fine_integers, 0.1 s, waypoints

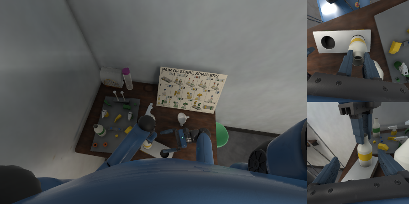R 283 -84 146, -3 98 -21, 100 3 -1, 94. L 305 7 158, -5 3 -100, 69 72 -1, 27. Base. Camera 93 -7 991, 47 -5 -88, -10 -100 0
28297,-8387,14610,-13392,-13708,-10815,9400,30499,739,15804,-11534,-28626,-161,2655,0,0,0

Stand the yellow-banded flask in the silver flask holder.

28315,-8405,14616,-13370,-13718,-10850,9400,29921,1166,14059,-11709,-29067,-11,2047,-12,15,6
